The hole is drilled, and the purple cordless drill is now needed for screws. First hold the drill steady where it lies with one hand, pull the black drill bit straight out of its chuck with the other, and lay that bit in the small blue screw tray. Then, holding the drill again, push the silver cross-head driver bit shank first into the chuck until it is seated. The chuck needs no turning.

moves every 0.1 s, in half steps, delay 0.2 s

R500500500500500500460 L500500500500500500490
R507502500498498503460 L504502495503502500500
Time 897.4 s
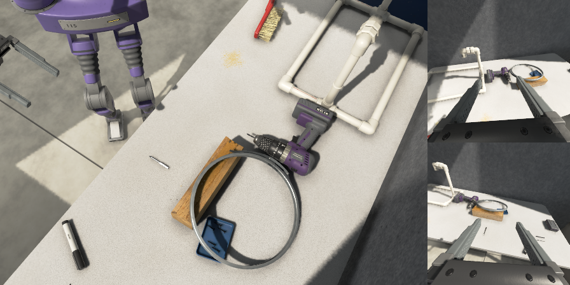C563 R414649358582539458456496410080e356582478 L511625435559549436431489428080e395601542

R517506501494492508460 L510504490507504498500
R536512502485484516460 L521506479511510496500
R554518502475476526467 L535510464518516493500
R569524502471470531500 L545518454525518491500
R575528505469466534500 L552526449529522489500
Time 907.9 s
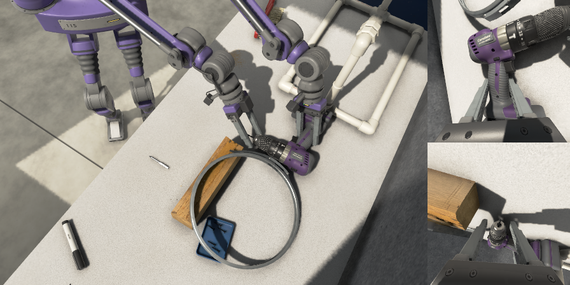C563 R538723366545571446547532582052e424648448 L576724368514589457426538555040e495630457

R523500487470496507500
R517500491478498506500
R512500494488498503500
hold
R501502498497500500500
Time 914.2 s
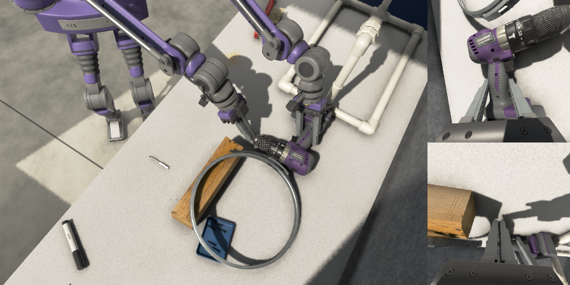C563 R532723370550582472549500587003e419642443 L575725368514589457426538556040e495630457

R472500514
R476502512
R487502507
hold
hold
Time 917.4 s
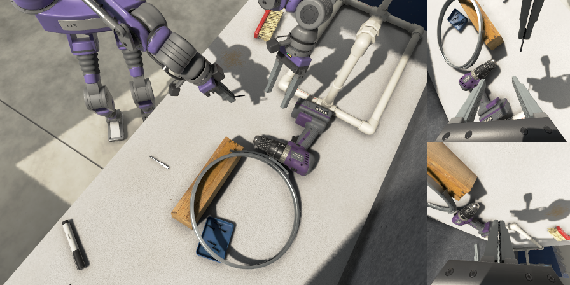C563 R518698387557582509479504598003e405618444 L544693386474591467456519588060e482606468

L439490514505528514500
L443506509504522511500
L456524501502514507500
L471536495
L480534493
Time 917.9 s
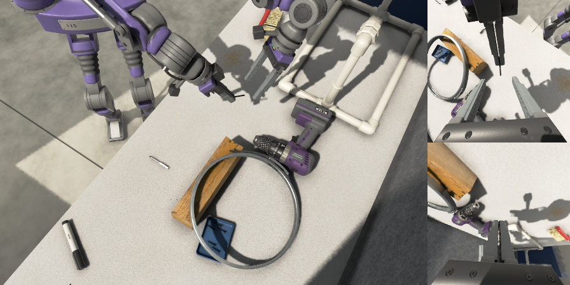C563 R518697387557582509479504598003e405618444 L527691389457588479478512597060e480605467

L486526495
L492514497
L498506499
hold
hold
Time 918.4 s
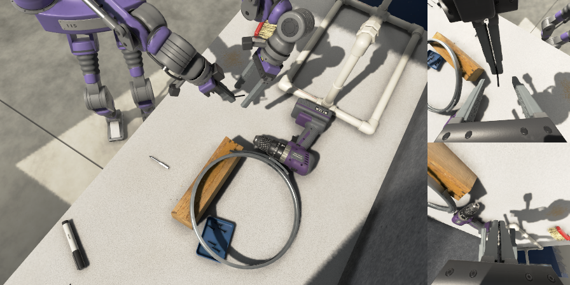C563 R518697387557582509479504598003e405618444 L523697388456587480479512597060e479606466

hold
hold
R499500502
hold
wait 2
L500500500500500500460
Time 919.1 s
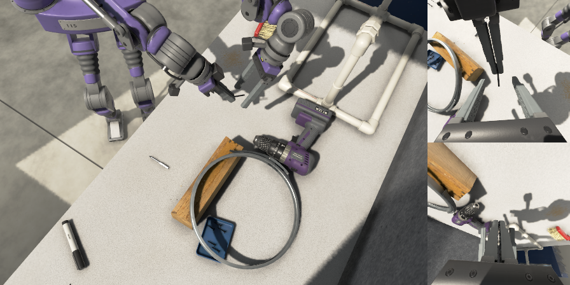C563 R518697387557582509479504598003e404618444 L523697388456588480479512597060e479606466

L500500500500500500460
L500500500500500500460
L500500500500500500460
L500500500500500500460
L500500500500500500472
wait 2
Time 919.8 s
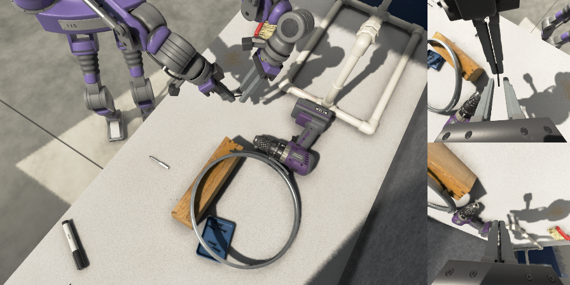C563 R518697387557582509479504598003e404618444 L523697388456588479479512597003e479606466

hold
hold
R500500500500500500517
hold
hold
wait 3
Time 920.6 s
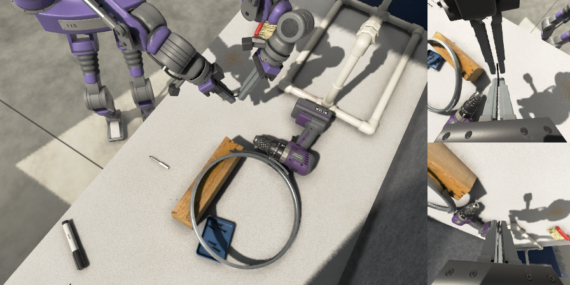C563 R517697387557582509479504598020e404618444 L523697388456588480479512597003e479606466

R494492501
R486480499
R470470492500502500500
R454466485500508500500
R437480474502516501500 L499500492
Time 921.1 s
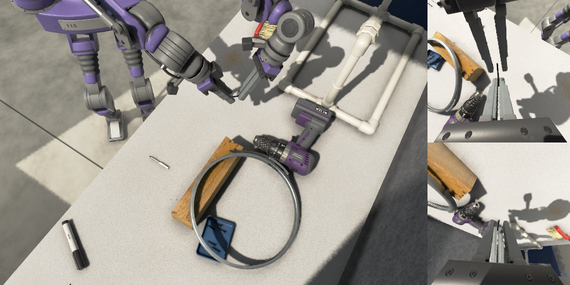C563 R514694386557582508479504598020e402615445 L523697388456587480479512597003e479606466

R422508460502528504500 L496500479498498496500
R418530452502534504500 L491502455495496494500
R417538451503536502500 L485504428493492490500
R415540450502536504500 L481506407491490485500
R414538451504536505500 L480506399489490484500
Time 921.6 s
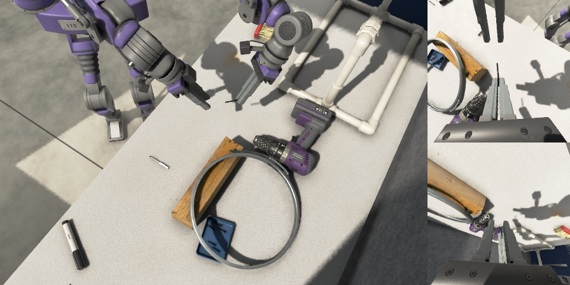C563 R496695377556583497502502600020e391606446 L522698381460588477477515596003e478607463

R415538452504538505500 L481506397488488486500
R417538451502538504500 L481506397487488485500
R417538454502536504500 L481506397488488483500
R419536455504534505500 L481504397488488483500
R432530460502528504500 L481504397488488486500
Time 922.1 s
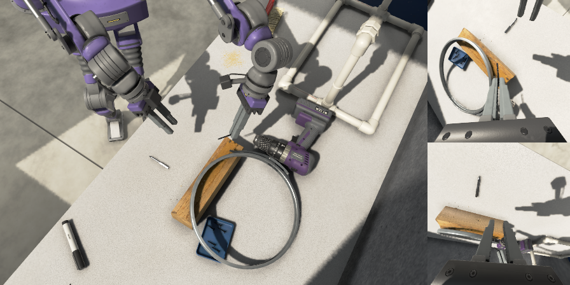C563 R470707362548585479540500592020e385603444 L516700350478590463470529591003e474612454

R455522473500520503500 L481504397488488486500
R475512486500512503500 L481504397488488483500
L483504398488488483500
L484514407488488483500
L485532418488488483500
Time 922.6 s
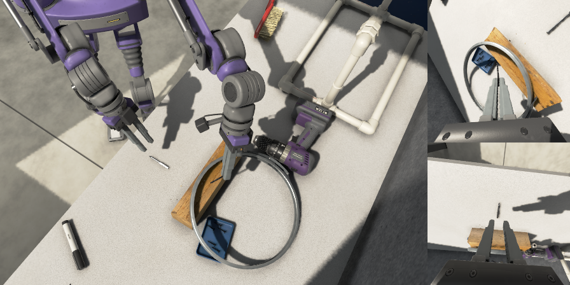C563 R459712356542586472555500584020e383604443 L511701324494588454466542584003e470625443

L492540441488490486500
R500500500 L499538472493492490500
L500526493496496495500
hold
hold
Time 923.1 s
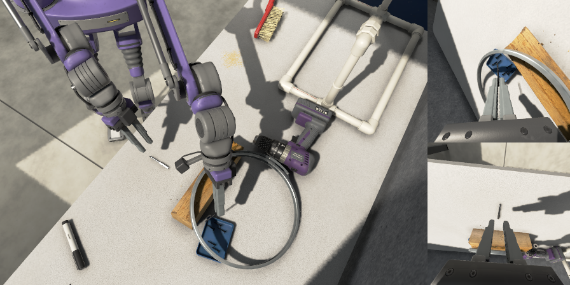C563 R459712356542587472554500584020e383604443 L509709308509584446464553577003e467634437

L500500500500500500500
hold
L502506497
L505512491
L509526479500498500500
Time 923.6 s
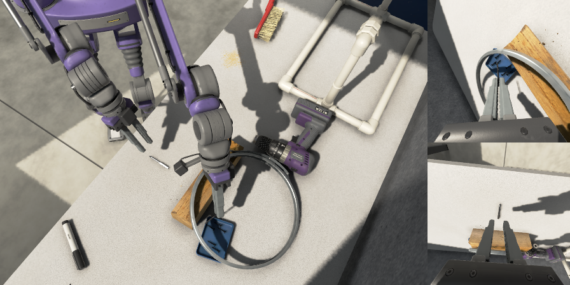C563 R459712356542587472554500584020e383604443 L509710308509584446464554577003e467635436

L513542467
L513550470500498500500
L508548483
L503538492498498499500
R499500502 L500528497
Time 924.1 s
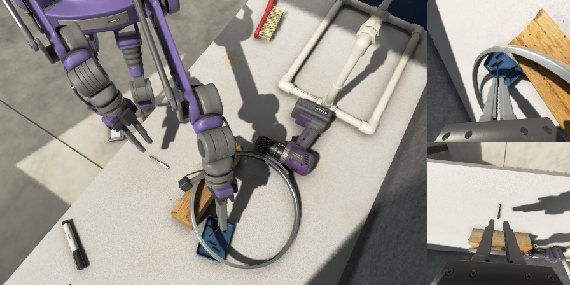C563 R459712356542587472554500584020e383604443 L512722301510584446463553576003e469654432

L500518500
L500508500
L500502500
hold
hold
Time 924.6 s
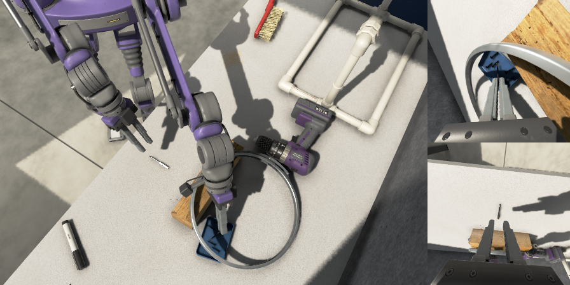C563 R458712356542587472554500584020e383604443 L511725301511583446463554576003e469656431

L500500500500500500511
hold
hold
hold
hold
hold
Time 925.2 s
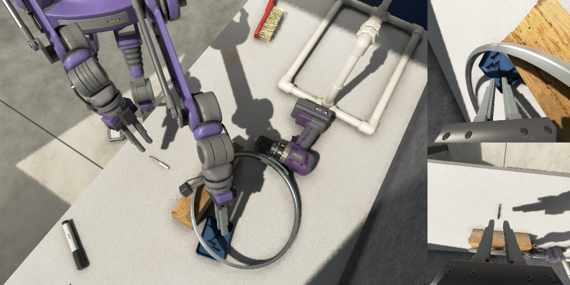C563 R458712356542587472554500584020e383604443 L511725301511583446463554576014e469656431

L500494500
L500486500
L500472500
L500456500
L500454500
